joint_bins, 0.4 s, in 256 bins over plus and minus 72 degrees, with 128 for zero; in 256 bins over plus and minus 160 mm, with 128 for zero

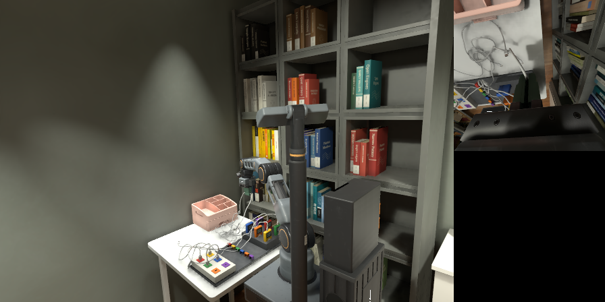R joints 27 42 59 0 79 -26, 573 -257 210, 0 0 -100, -1 -100 0, 3. Torso joints 400. Base. Camera -495 832 762, 74 -65 -18, -67 -74 -6

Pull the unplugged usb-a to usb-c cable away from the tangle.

128 124 131 132 120 129 2 128 128 128 128
